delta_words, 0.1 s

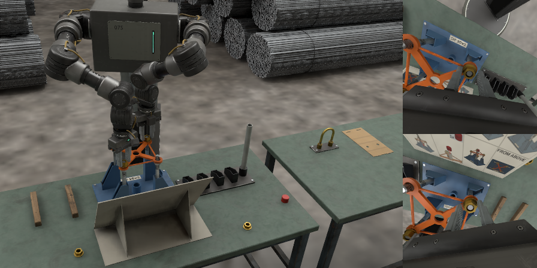R -235 991 1332, 0 100 0, -59 0 -80, 34. L -165 989 1516, 0 100 1, 81 -1 59, 34. Base. Camera 1230, 4 54 84, 100 -7 0

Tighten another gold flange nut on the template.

R right 0 ccw 29 L left 1 ccw 29 B500500500
